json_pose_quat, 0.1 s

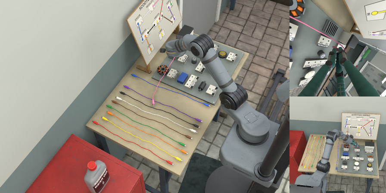R 634 -378 115, 16 -68 -72, 94 -13 33, 9. Base. Camera 2 911 1653, 34 -46 -82, -85 -52 -6
{"arm": {"position": [0.634, -0.378, 0.115], "rotation": [0.343, 0.735, 0.564, -0.155], "gripper": 0.009}, "base": [0.000, 0.000, 0.000]}

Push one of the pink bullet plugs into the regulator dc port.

{"arm": {"position": [0.639, -0.390, 0.091], "rotation": [0.347, 0.731, 0.567, -0.153], "gripper": 0.007}}
